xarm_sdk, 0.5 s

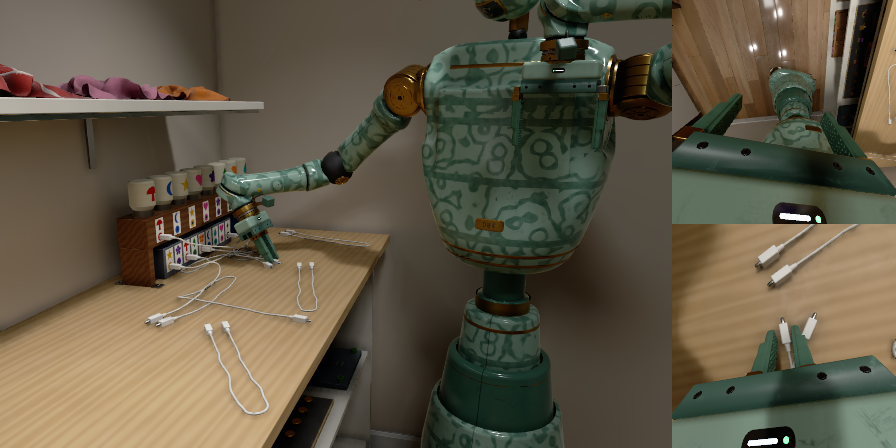R 198 -556 17, -14 48 -87, 96 27 0, 21. L 295 141 359, 0 0 -100, 0 -100 0, 110. Base. Camera 1195 317 412, -81 -54 -22, -56 83 0
right.set_servo_cartesian([198.4, -556.1, 17.5, 180.0, -29.9, 105.8])
right.set_gripper_position(160)
left.set_servo_cartesian([294.7, 140.8, 358.5, -180.0, 0.1, 0.1])
left.set_gripper_position(850)
base.move(0.0, 0.0, 0.0)

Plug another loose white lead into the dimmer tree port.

right.set_servo_cartesian([198.2, -555.8, 19.5, 180.0, -29.9, 105.8])
right.set_gripper_position(0)
left.set_servo_cartesian([294.7, 141.0, 358.5, -180.0, 0.0, 0.1])
base.move(0.0, -0.1, 0.0)
